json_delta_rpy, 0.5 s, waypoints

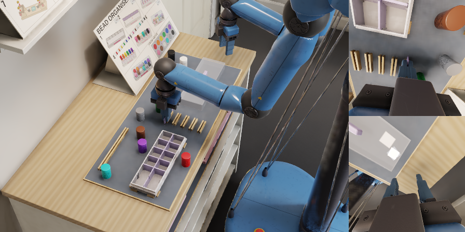R 404 -216 81, 0 0 -100, 70 -71 0, 46. L 487 178 35, 0 0 -100, 100 0 0, 2. Base. Camera -40 1305 1344, 28 -63 -72, -92 -40 -1

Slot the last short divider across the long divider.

{"left": {"position": {"x": -0.7, "y": 6.2, "z": 29.4}, "rotation": {"roll": 0.0, "pitch": 0.0, "yaw": -1.0}, "grip": 0.00}}
